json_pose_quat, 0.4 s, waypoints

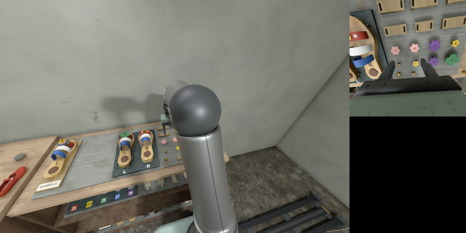R 518 27 124, 0 0 -100, -2 -100 0, 71. Base. Camera 17 129 624, 77 -19 -60, -24 -97 0
{"arm": {"position": [0.518, 0.027, 0.124], "rotation": [0.002, -1.000, 0.010, 0.000], "gripper": 0.071}, "base": [0.000, 0.000, 0.000]}

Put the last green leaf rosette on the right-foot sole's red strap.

{"arm": {"position": [0.474, -0.128, 0.109], "rotation": [-0.001, -1.000, 0.018, 0.000]}}
